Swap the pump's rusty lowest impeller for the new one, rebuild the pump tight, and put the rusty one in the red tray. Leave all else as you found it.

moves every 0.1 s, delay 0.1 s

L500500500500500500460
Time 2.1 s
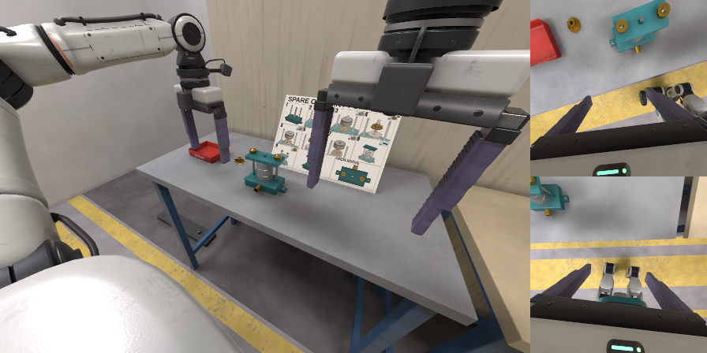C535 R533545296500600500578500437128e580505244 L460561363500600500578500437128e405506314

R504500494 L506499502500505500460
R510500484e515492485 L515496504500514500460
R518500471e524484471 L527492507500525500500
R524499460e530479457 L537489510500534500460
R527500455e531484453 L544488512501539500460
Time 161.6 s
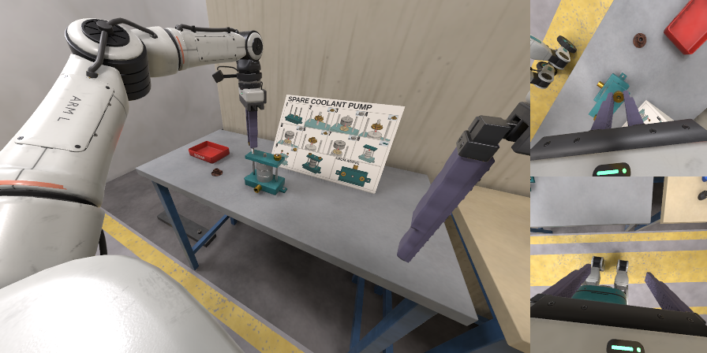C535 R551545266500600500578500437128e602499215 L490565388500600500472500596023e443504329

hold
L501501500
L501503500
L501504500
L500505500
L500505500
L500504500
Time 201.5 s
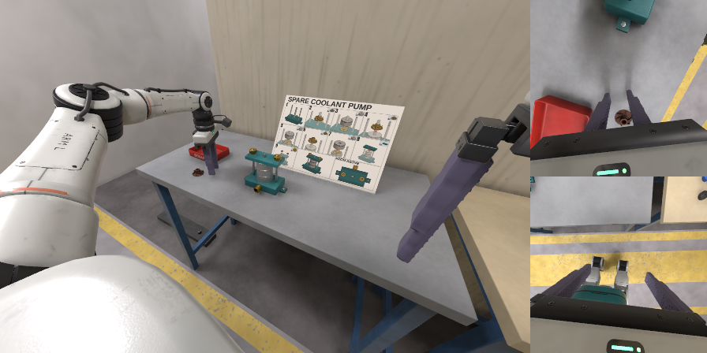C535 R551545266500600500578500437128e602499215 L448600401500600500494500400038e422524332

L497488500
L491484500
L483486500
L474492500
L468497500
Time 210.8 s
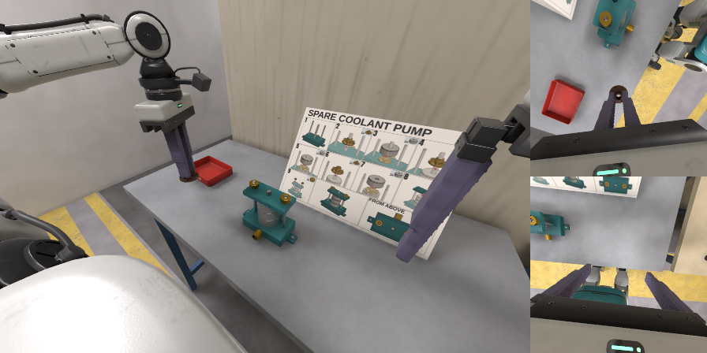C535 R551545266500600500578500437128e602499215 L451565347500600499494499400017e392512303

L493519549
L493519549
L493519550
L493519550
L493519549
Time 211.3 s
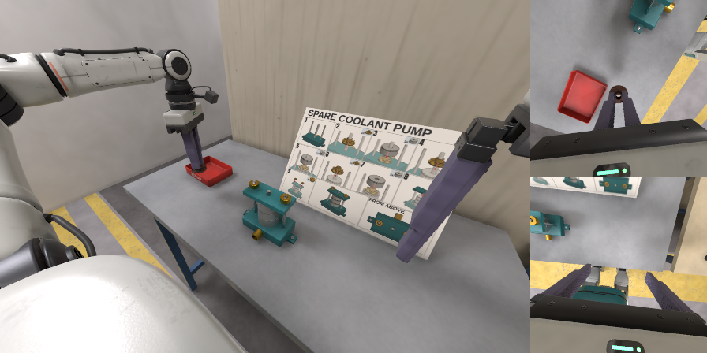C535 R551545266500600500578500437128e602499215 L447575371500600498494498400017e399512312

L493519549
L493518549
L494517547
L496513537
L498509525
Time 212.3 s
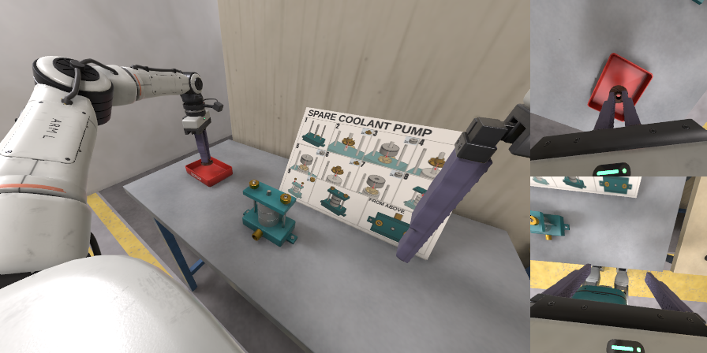C535 R551545266500600500578500437128e602499215 L442587401500600500494500400017e423515329

hold
L500501500
L500509500
L500518500
L500523500
L500522500
L500516500
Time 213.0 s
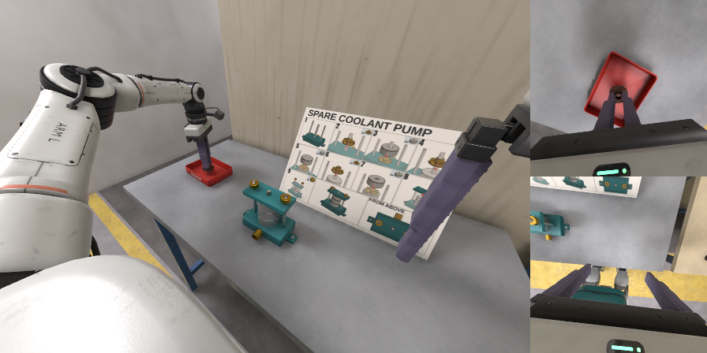C535 R551545266500600500578500437128e602499215 L443595401500600500494500400017e422517330

L500509500500500500519
L500504500
hold
L500500500
hold
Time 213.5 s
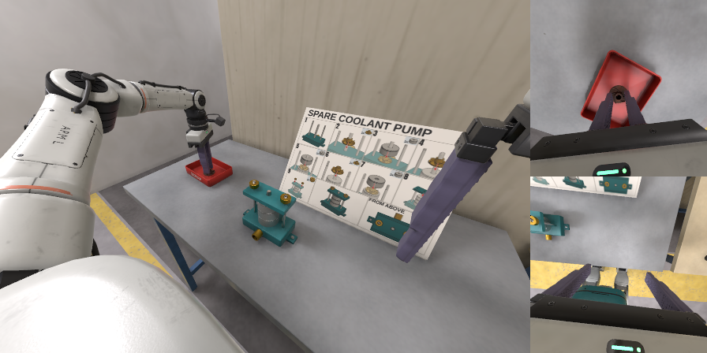C535 R551545266500600500578500437128e602499215 L442599401500600500494500400036e422519330

hold
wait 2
L500489500
L500476500500500500534
L501463500
L501454500
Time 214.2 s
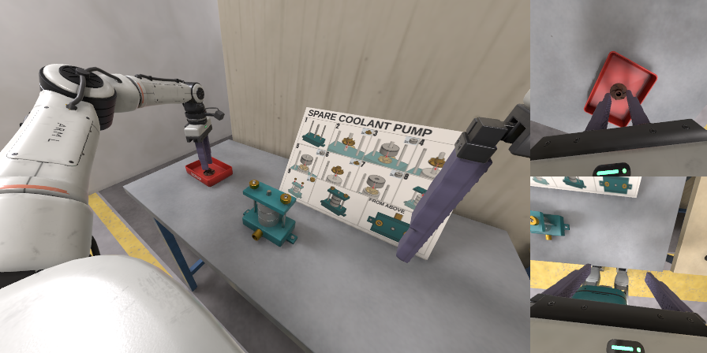C535 R551545266500600500578500437128e602499215 L443589401500600500494500400036e422516329

L500449498e509480495
L500449494
L501453484
L502459475
L501469464
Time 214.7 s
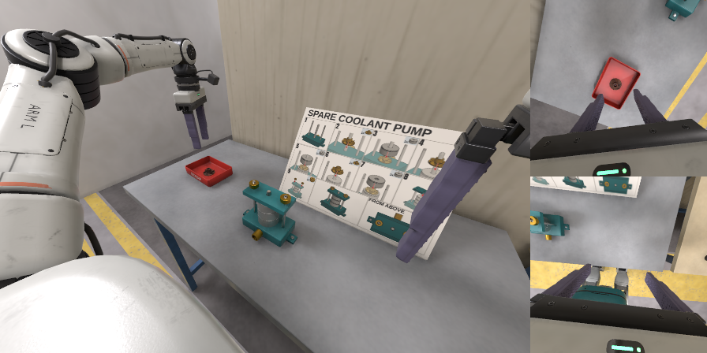C535 R551545266500600500578500437128e602499215 L443565397500600500494500400070e423507326

L501480458
L502490464
L502497475
L501501487
L500501495
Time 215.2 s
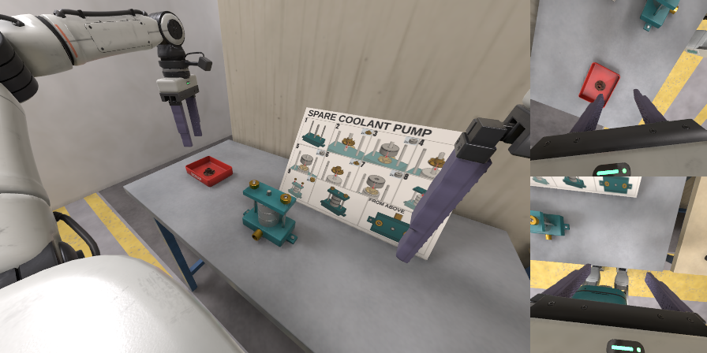C535 R551545266500600500578500437128e602499215 L444557379500600501494501400070e408503314

hold
L500500500500500500500
hold
hold
hold
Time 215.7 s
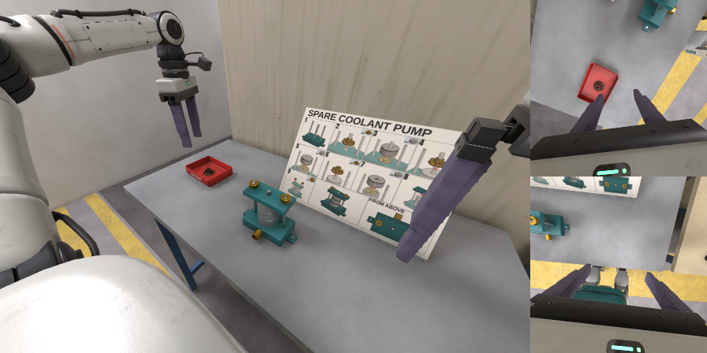C535 R551545266500600500578500437128e602499215 L444557379500600500494500400070e408503314

hold
hold
hold
hold
hold
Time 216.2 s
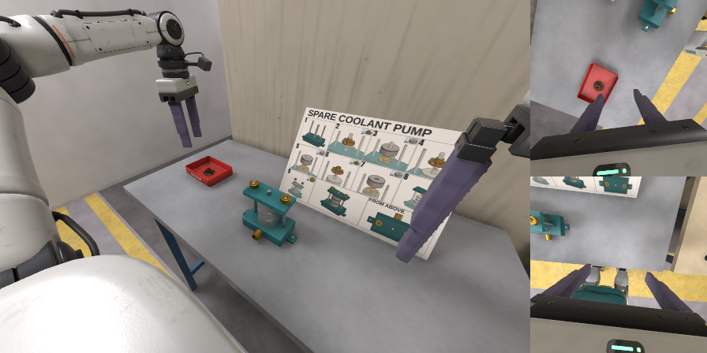C535 R551545266500600500578500437128e602499215 L444558379500600500494500400070e408503314

hold
hold
hold
hold
hold
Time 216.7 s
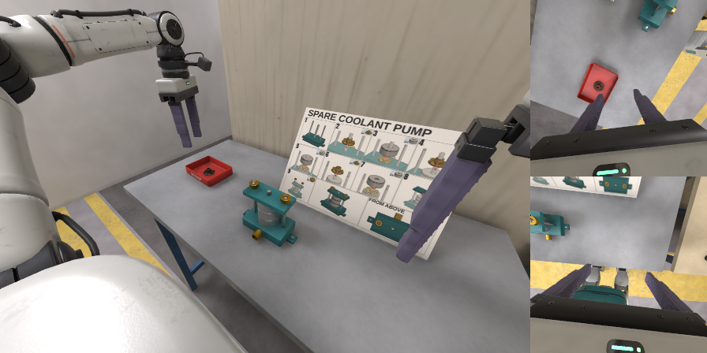C535 R551545266500600500578500437128e602499215 L444558379500600500494500400070e408503314

done
